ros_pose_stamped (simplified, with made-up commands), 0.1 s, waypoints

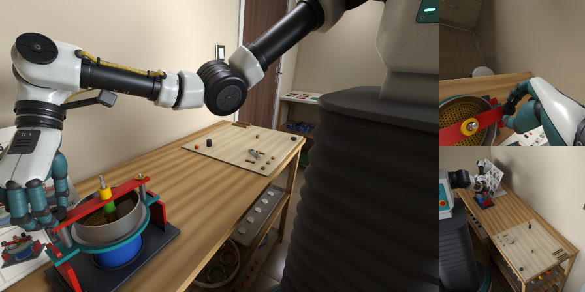R 565 -339 178, 0 -1 -100, 55 84 -1, 27, tips 15 26 125, 23 68 125, 6 68 126, -10 40 66, -21 39 60. Base. Camera 535 41 425, -59 -69 -41, -76 65 2
pose: {position: {x: 0.5652, y: -0.3387, z: 0.1785}, orientation: {x: 0.286, y: 0.958, z: -0.006, w: 0.002}}
gripper: {position: 0.0270}
thumb: {thumb_x: 0.0151, thumb_y: 0.0261, thumb_z: 0.1245}
index: {index_x: 0.0234, index_y: 0.0684, index_z: 0.1252}
middle: {middle_x: 0.0060, middle_y: 0.0679, middle_z: 0.1256}
ring: {ring_x: -0.0098, ring_y: 0.0402, ring_z: 0.0661}
little: {little_x: -0.0210, little_y: 0.0387, little_z: 0.0598}
base: {forward: 0.0000, left: 0.0000, turn_left: 0.000}

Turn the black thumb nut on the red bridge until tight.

pose: {position: {x: 0.5647, y: -0.3378, z: 0.1793}, orientation: {x: 0.197, y: 0.980, z: -0.005, w: 0.001}}
gripper: {position: 0.0189}
thumb: {thumb_x: 0.0150, thumb_y: 0.0311, thumb_z: 0.1245}
index: {index_x: 0.0234, index_y: 0.0644, index_z: 0.1252}
middle: {middle_x: 0.0060, middle_y: 0.0619, middle_z: 0.1256}
ring: {ring_x: -0.0099, ring_y: 0.0402, ring_z: 0.0654}
little: {little_x: -0.0207, little_y: 0.0386, little_z: 0.0598}
base: {forward: 0.0001, left: 0.0002, turn_left: 0.000}
